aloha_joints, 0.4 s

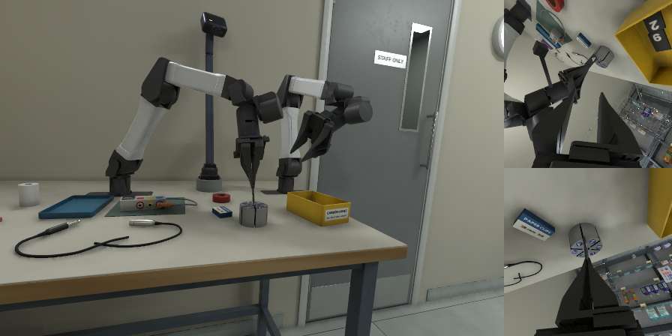R joints 57 31 72 58 116 64, 351 71 943, 52 0 -85, 17 98 11, 2. L joints -12 -9 115 67 29 -51, 309 219 1020, 25 -84 -48, 76 48 -44, 42. Camera 931 -104 1057, -95 28 -12, 28 96 5
[-0.213, -0.165, 2.002, 1.173, 0.509, -0.892, 0.56, 0.988, 0.549, 1.258, 1.008, 2.021, 1.113, 0.02]

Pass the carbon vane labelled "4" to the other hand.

[-0.213, -0.165, 2.002, 1.173, 0.509, -0.892, 0.56, 0.984, 0.516, 1.315, 0.961, 2.015, 1.113, 0.00]
